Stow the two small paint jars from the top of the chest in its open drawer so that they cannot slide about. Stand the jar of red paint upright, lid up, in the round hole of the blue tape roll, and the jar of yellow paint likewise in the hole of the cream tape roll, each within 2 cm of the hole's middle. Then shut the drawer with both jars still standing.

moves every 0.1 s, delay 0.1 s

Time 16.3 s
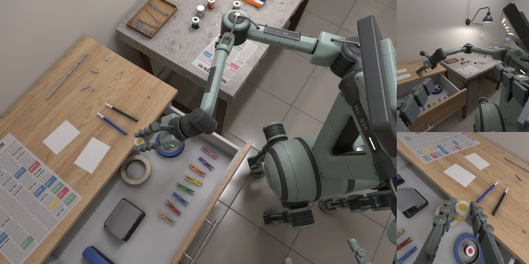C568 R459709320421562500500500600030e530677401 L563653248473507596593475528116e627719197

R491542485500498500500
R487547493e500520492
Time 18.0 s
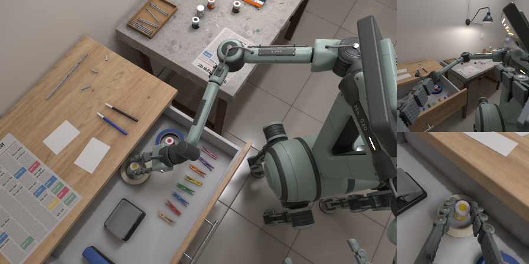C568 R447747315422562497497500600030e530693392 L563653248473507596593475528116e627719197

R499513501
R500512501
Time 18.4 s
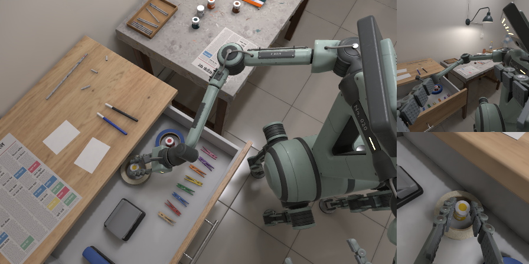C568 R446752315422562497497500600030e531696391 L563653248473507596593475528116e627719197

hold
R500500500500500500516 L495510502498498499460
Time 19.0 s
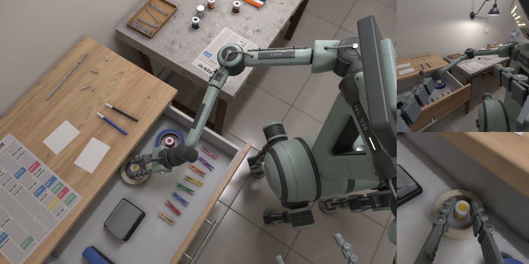C568 R446752315422562497497500600039e531696391 L557663251467515593590476536106e630722199

R502498500 L476544511490491497460
R508490500 L476544511490491497460
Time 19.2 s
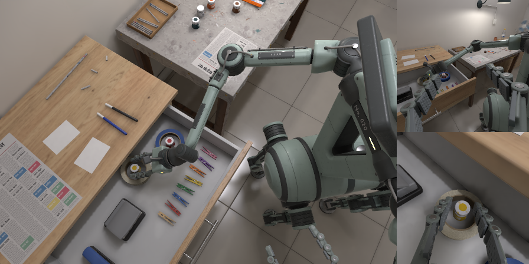C568 R446752315422562497497500600046e531696391 L552673253462523590587477543079e632723200

R515479500e499489510 L476544510489491497460
R519469501e498483512 L476544510489491497460
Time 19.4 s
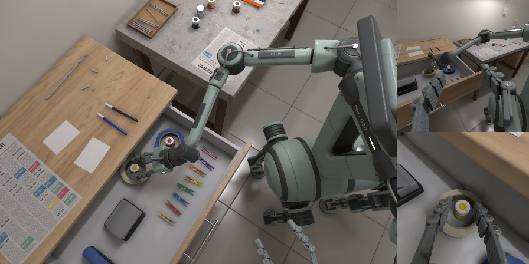C568 R448749315422562497497500600046e531694394 L546683256457530585584478550071e634724200

R521462502e499480514 L476544510489491497460
R518454503500498499500 L475544510490491497460
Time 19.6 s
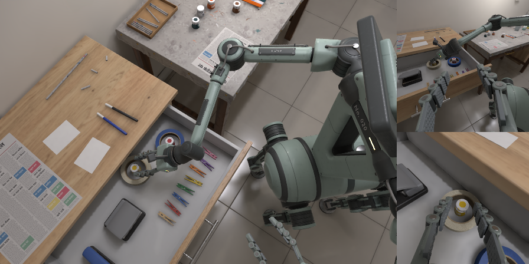C568 R453742315421562497496500600046e530689397 L541692258452538579580481557046e635724200

R514448503501497499500 L476544510490491497461
R511445505501497499500 L476545509489490497500
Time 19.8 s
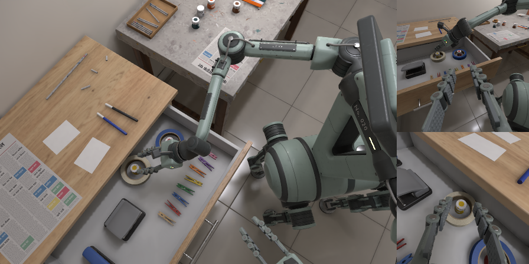C568 R457731316422562495495501600046e530684400 L536702260448545573576484564017e635724200

R509446508500497499500 L477545508489490497500e493504502
R503451519500497499500e505474521 L479545508490491497500
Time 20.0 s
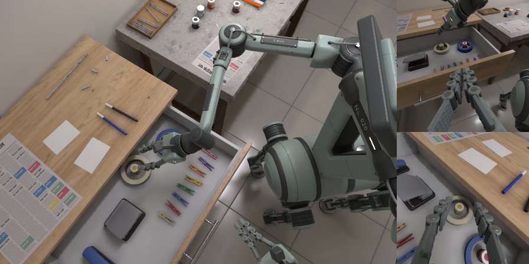C568 R459719317422563494492500600046e531679403 L530712262444552565570488570000e633725201

R495458529500497498500 L480546508490491497500
R488468538500496498500 L482545506490491497500
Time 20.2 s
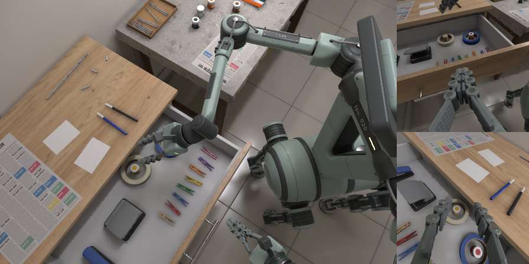C568 R459709322423563492490500599046e533674409 L526722264442558557566492575000e631727202

R484480542500497499500 L485541505491492497500
R485488535500498500500 L489532504493493498500
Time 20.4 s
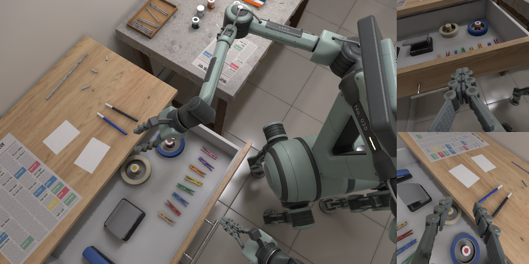C568 R457703330424564490487500599046e536672417 L522732266440563549561496579000e629729204

R489493524 L493522502495495498500
R495496512501499500500 L497511501497498499500
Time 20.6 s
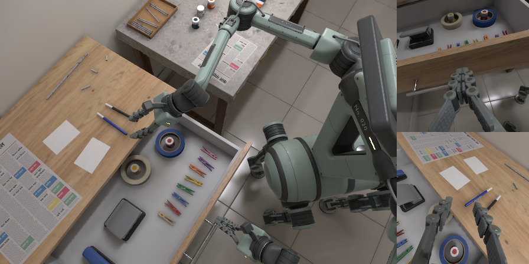C568 R454701337424564488485501599046e538672420 L520738267439566544557499582000e628731206

R498499504 L499503500
hold
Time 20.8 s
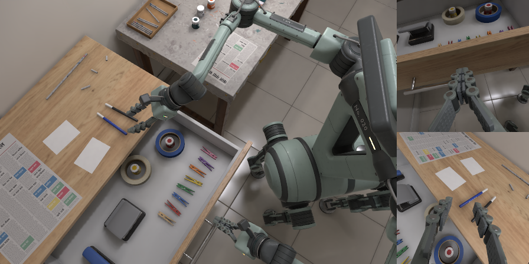C568 R453700339425565488485500599046e538672421 L520740267439567542556500583000e628731206

hold
L500500500
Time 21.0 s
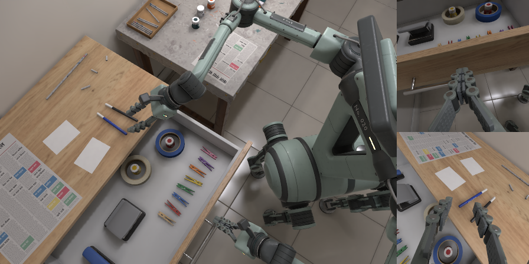C568 R453700339424564488485500599046e538672421 L520740267439567542556500583000e628731206

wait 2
R500501499
hold
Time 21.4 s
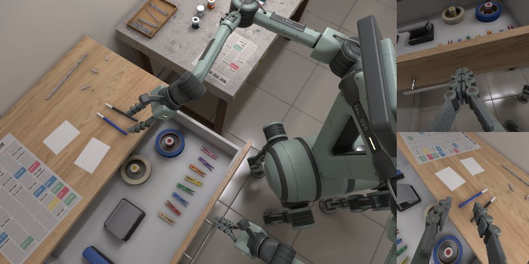C568 R453700339424564488485500599046e538672421 L520740267439567542556500583000e628731206

hold
hold
L493500504
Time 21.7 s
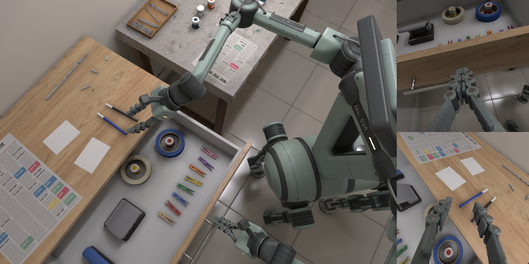C568 R453701339424564488485500599046e538672421 L520740267439567542556500583000e628731206

L487500509
L484500510
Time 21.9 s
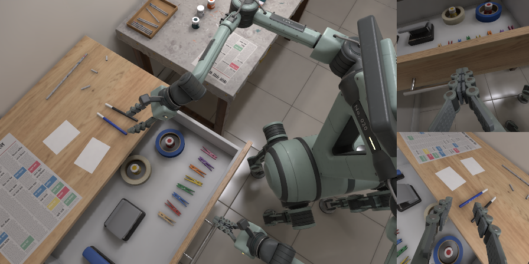C568 R453700339424564488485500599046e538672421 L518740268439567542556500583000e624733208

L483500511
L478500514
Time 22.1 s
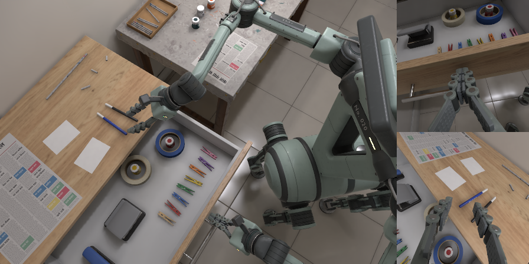C568 R453701339424564488485500599046e538672421 L514740270439567542556500583000e620734210

L469500521501500502500
L460501527502500503500
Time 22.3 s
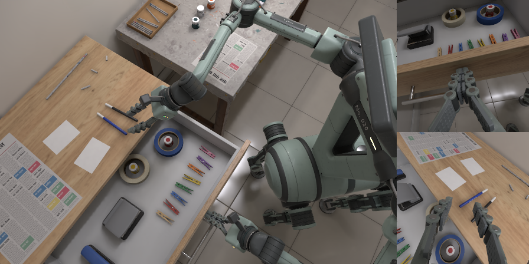C568 R453700339424564488485500599046e538672421 L510740273439568541556500583000e614735213

L457501529
L456501530502500502500
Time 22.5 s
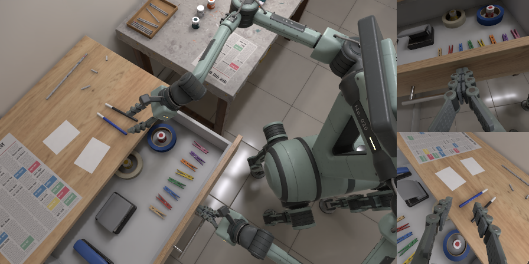C568 R453700339424564489485500599046e538672421 L502740278438566542556500583000e605737219

L455501530502500503500
L455500530502500503500
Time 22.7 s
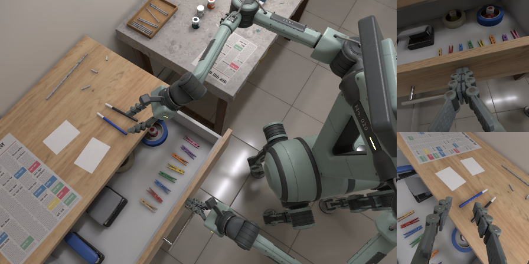C568 R453700339424564489485500599046e538672421 L493740284437565543556500583000e597737225

L456500530502500503500e466500532
L456500530502500503500e468498533
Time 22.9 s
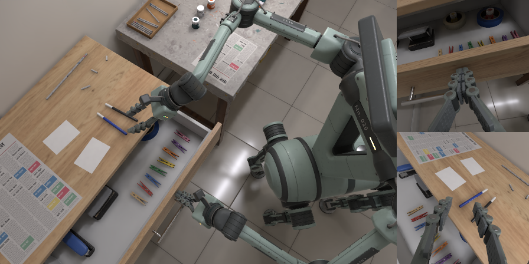C568 R453700339424564489485500599046e538672421 L484740291437564543556500583000e590737231

L456500530502500503500
L456500530502500503500
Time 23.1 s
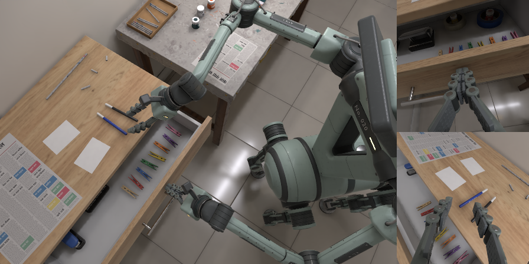C568 R453700339424564489485500599046e538672421 L475740297436563544556500583000e583735238

L456500530502499503500
L456500530502499503500
